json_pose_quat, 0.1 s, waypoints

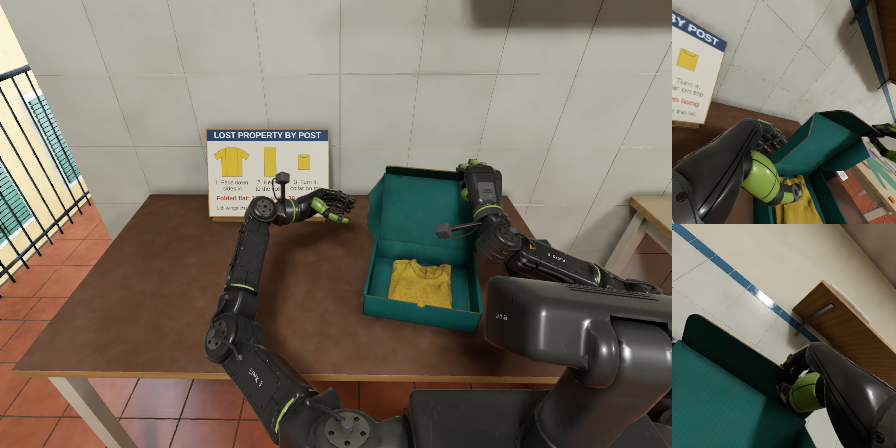R 621 -65 1130, 92 -1 -39, 39 0 92, 0, tips 18 48 120, 24 60 125, 4 57 125, -13 56 122, -28 58 109. L 620 207 1038, -15 -94 -30, -99 16 -1, 61, tips 15 -9 124, 21 -85 125, 4 -85 125, -13 -86 122, -28 -88 109. Base. Camera -155 229 1572, 80 1 -60, 1 -100 -1
{"right": {"position": [0.621, -0.065, 1.130], "rotation": [0.391, 0.591, 0.590, 0.387], "gripper": 0.000, "thumb": [0.018, 0.048, 0.120], "index": [0.024, 0.060, 0.125], "middle": [0.004, 0.057, 0.125], "ring": [-0.013, 0.056, 0.122], "little": [-0.028, 0.058, 0.109]}, "left": {"position": [0.620, 0.207, 1.038], "rotation": [0.447, 0.522, -0.615, 0.387], "gripper": 0.061, "thumb": [0.015, -0.009, 0.124], "index": [0.021, -0.085, 0.125], "middle": [0.004, -0.085, 0.125], "ring": [-0.013, -0.086, 0.122], "little": [-0.028, -0.088, 0.109]}, "base": [0.000, 0.000, 0.000]}

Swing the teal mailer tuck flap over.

{"right": {"position": [0.623, -0.065, 1.115], "rotation": [0.402, 0.584, 0.580, 0.401], "thumb": [0.019, 0.069, 0.108], "index": [0.020, 0.040, 0.117], "middle": [0.005, 0.048, 0.120], "ring": [-0.011, 0.049, 0.119], "little": [-0.026, 0.054, 0.108]}, "left": {"position": [0.620, 0.207, 1.037], "rotation": [0.443, 0.527, -0.612, 0.389], "ring": [-0.013, -0.084, 0.122]}}
